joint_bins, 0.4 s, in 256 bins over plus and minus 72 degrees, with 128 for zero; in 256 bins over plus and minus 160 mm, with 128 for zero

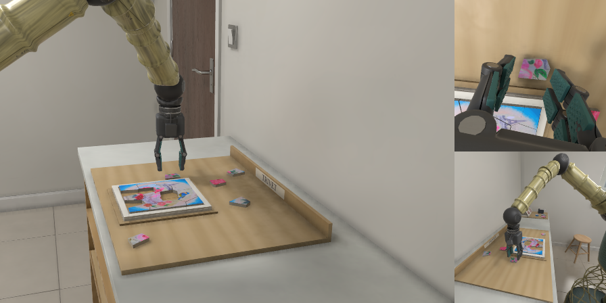R joints 128 5 41 97 -46 -52 -21, 724 76 864, -1 -1 -100, 98 -19 -1, 52. Torso joints 532. Camera 365 -1326 1342, 34 89 -29, 94 -35 2

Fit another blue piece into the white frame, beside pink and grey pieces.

127 127 128 126 129 127 128 118 128
